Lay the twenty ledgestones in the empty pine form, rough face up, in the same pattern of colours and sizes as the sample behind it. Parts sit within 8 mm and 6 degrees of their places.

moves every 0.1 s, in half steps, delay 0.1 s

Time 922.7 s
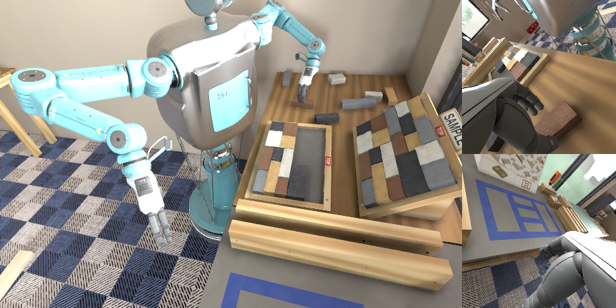C542 R445636350500600500532500405096t515488623i521606624m504606625e373569404 L573669533500600501546499589048t515484625i521421625m504422626e544590600

L500520500t500496500i500505500m500506500
L500514500t500496500i500505500m500506500
L500506500t500495500i500505500m500506500
Lt500495500i500505500m500500499
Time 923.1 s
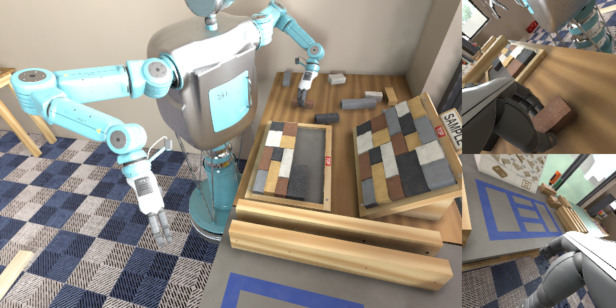C542 R445636350500600500532500405096t515488623i521606624m504606625e373569404 L572673533500600501546499589037t515480625i521427625m504428626e546592599

Lt500500499i500505500
Lt501489498i500506499m500505499
Lt502478494i500513496m500509498
Lt503469490i500517494m500511497
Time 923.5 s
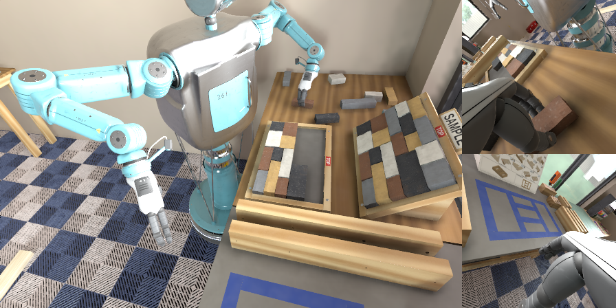C542 R445636350500600500532500405096t515488623i521606624m504606625e373569404 L573673533500600501546499589033t515479624i521431626m504430625e546592599

hold
Li499517495m501511497
Lt502471491
hold
L500488500
L500464500
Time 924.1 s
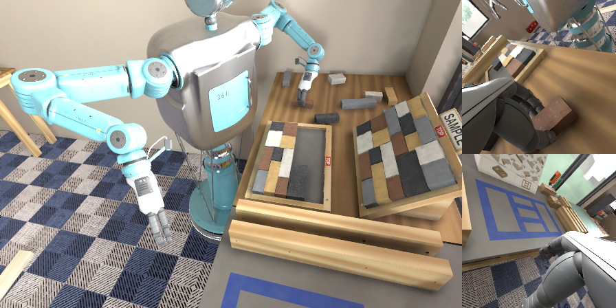C542 R445636350500600500532500405096t515488623i521606624m504606625e373569404 L572673533500600501546499589031t515477624i521431625m504432626e546592599

L503438489501496502500
L511418471501488502500
L520428450500478504500e514494497
L525458433501470506500e539500487
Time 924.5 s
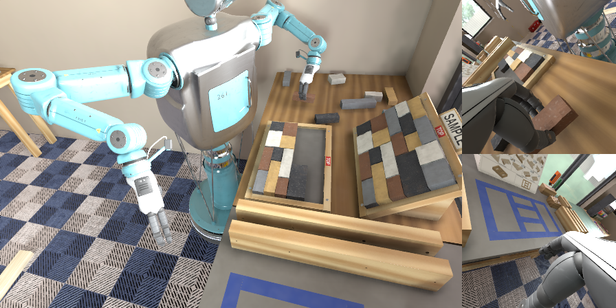C542 R445636350500600500532500405096t515488623i521606624m504606625e373569404 L573664531500600502544499590031t515477624i521431625m504431626e544589600

L526484424504464507500e557500479
L524496420504462507500e563498474
L519498420504462507500e565498468
L516500422504462507500
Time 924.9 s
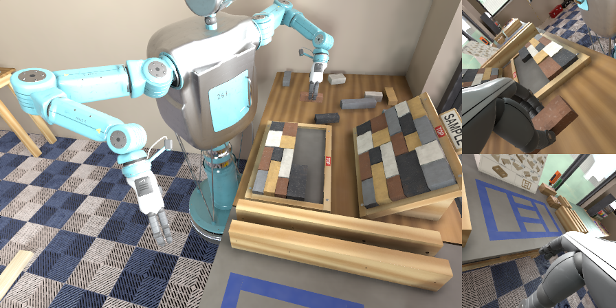C542 R445636350500600500532500405096t515488623i521606624m504606625e373569404 L578656515494600504520498598031t515477624i521431625m504431626e555589596

L511500422506462506500
L507498423505462504500
L501498424503462505500
L499498425504462507500
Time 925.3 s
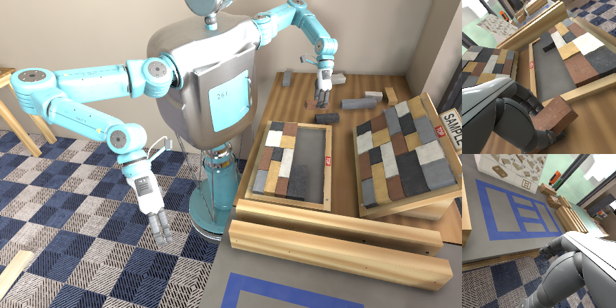C542 R445636350500600500532500405096t515488623i521606624m504606625e373569404 L581657501489599505496494600031t515477624i521431625m504431626e569588587

L496498427507462508500
L491498427507462505500
L488498429507462505500m500512496
L483498429507462505500
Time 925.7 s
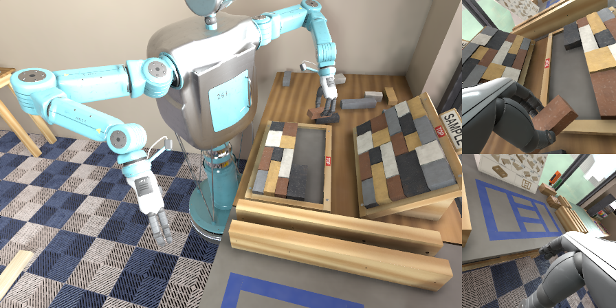C542 R445636350500600500532500405096t515488623i521606624m504606625e373569404 L580657483483598506467488594031t515477624i521431625m504431626e582588574

L480500431510462506500
L477500430510462506500e547496396
L472500431510464506500e540496391
L469498433509464504500e529496385
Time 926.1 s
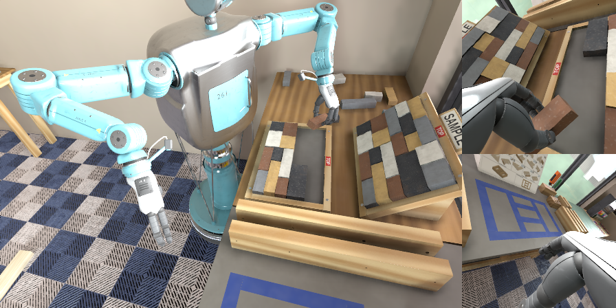C542 R445636350500600500532500405096t515488623i521606624m504606625e373569404 L575657469477597508444481581031t515477624i521431625m504431626e593589554

L463498434511464503500
L459498436512464505500
L455500436512464505500
L453500437512464505500
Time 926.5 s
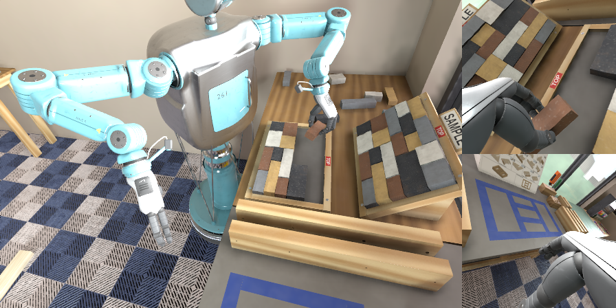C542 R445636350500600500532500405096t515488623i521606624m504606625e373569404 L568657455472596509426473562031t515477624i521431625m504431626e598589529

L451500438512464505500
L449502442513466502500e473504391
L453500449511472503500e470500407
L462500462508478502500
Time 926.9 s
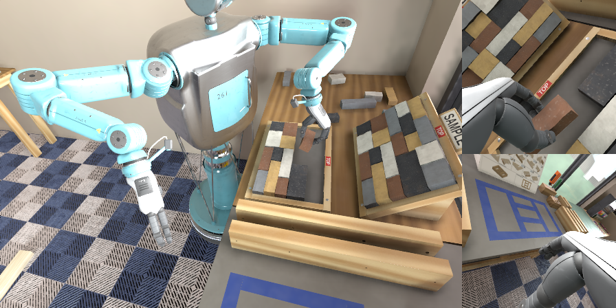C542 R445636350500600500532500405096t515488623i521606624m504606625e373569404 L557657442467594510414466538031t515477624i521431625m504431626e594590505

L477498476505486502500m501512495
L490498490
hold
hold
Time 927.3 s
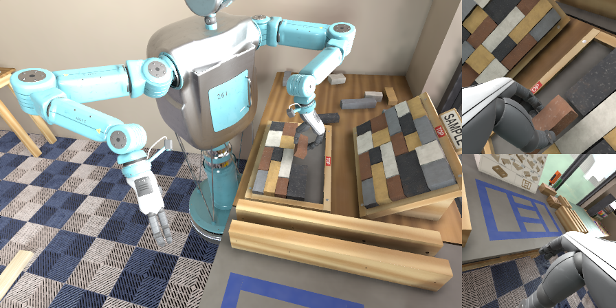C542 R445636350500600500532500405096t515488623i521606624m504606625e373569404 L552657436465593511411463527030t515477624i521431625m505431626e590591495

L501510502498502501500
L502522503497504499500
L502532503
L499536503
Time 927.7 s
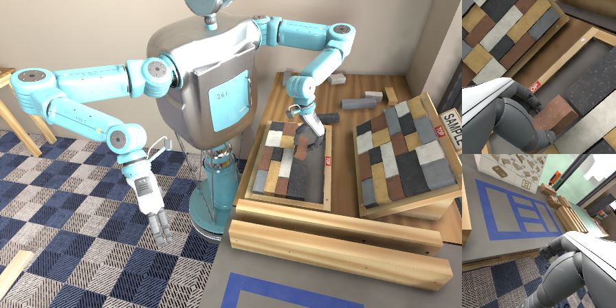C542 R445636350500600500532500405096t515488623i521606624m504606625e373569404 L552659436465593510411464528030t515477624i521431625m505431625e590592496

L497534499
L495528496
L495520496
L496514497
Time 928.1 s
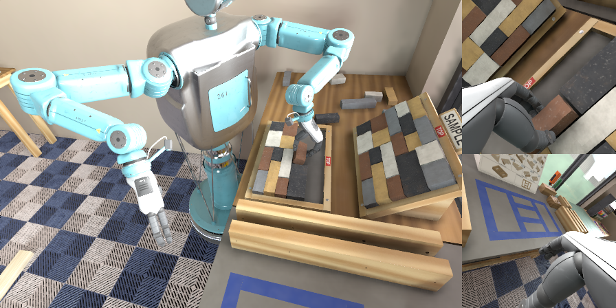C542 R445636350500600500532500405096t515488623i521606624m504606625e373569404 L551667436465593510411464529030t515477624i521431625m505431625e590596495

L499508498
L499504498
hold
hold
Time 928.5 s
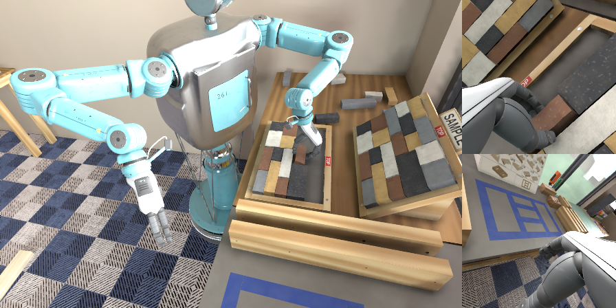C542 R445636350500600500532500405096t515488623i521606624m504606625e373569404 L551669436465593510411464529030t515477624i521431625m505431625e589598495

Lt501485497i500509498m500507498
L500502500502500499500t501500500i500501500m500501500
Lt500501500i500499500m500499500
Lt500501500i500498500m500498500
L498500501t500502500i500498500m500498500
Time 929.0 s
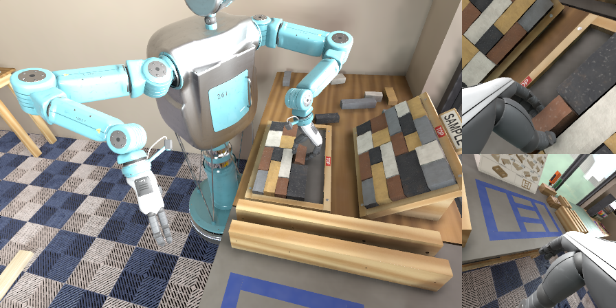C542 R445636350500600500532500405096t515488623i521606624m504606625e373569404 L551669436465593511411464529034t515478624i521430626m505430626e589598494

Lt500503500i500498500m500498500
Lt500507500i500494500m500494500
Lt500507500i500495500
hold
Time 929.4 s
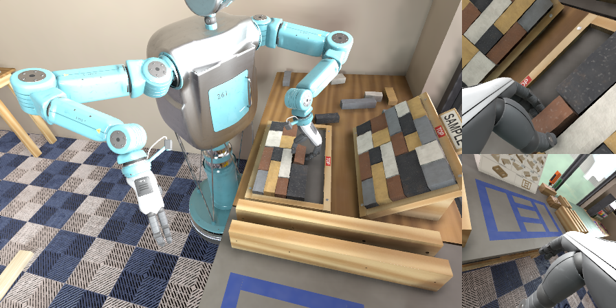C542 R445636350500600500532500405096t515488623i521606624m504606625e373569404 L551669436466593511411464529041t515482624i521426626m505426626e589598494

Lt500500499
Lt500498500
L498496501m500500499
L494496501
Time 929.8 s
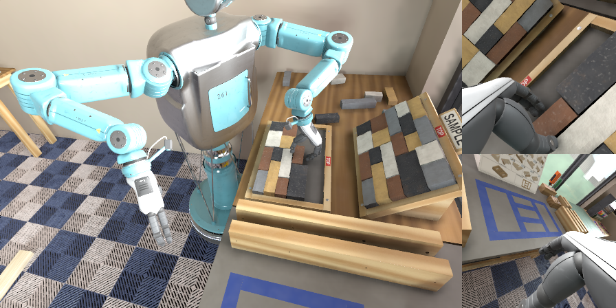C542 R445636350500600500532500405096t515488623i521606624m504606625e373569404 L551669436466593511411464529047t515485624i521423626m504423626e589598494

L488496502
L486498503
L490500503e500494496
L495500503
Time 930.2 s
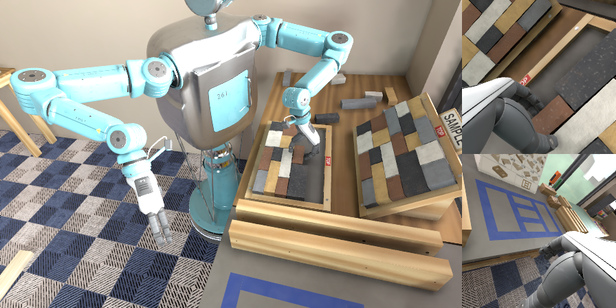C542 R445636350500600500532500405096t515488623i521606624m504606625e373569404 L549668436466593511411464529046t515484624i521423626m504423625e588598494

hold
hold
hold
hold
hold
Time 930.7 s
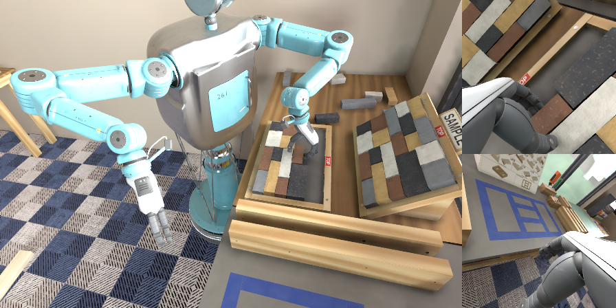C542 R445636350500600500532500405096t515488623i521606624m504606625e373569404 L548668437466593511411464529046t515484624i521422626m504423625e588597493

L498500501
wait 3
L502478499t500506500i500495500m500494500
L508454502t500511500i500489500m500489500
L527448528499500498500t500516500i500484500m500484500
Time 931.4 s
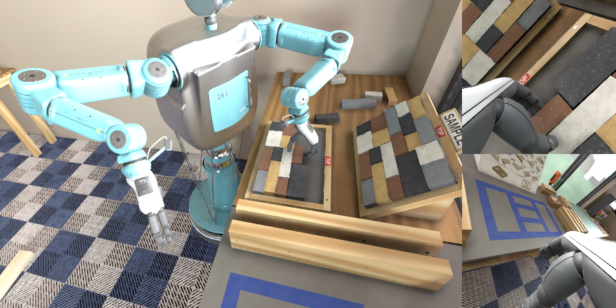C542 R445636350500600500532500405096t515488623i521606624m504606625e373569404 L548667437466593511411464529048t515485624i521421626m504421625e589596493

L547460559500498496500t500518500i500484500m500483500
L559478577499496494500t500515499i500486499m500486500e533478587
L567492582498496492500t500508499e529480596
L570498580500498491500t500503500
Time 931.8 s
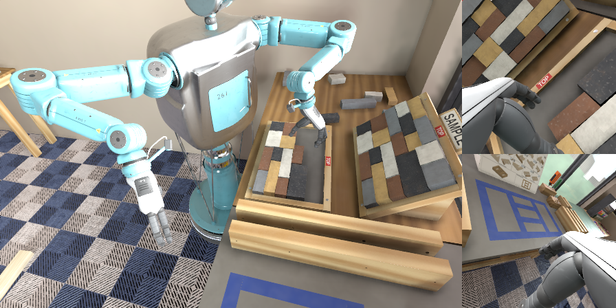C542 R445636350500600500532500405096t515488623i521606624m504606625e373569404 L557658447468594509410467528089t515505624i522401626m504401625e594591505

L572500579501498493500
L576500574500498491500
L580500572500496491500
L582500569500496491500e491490602
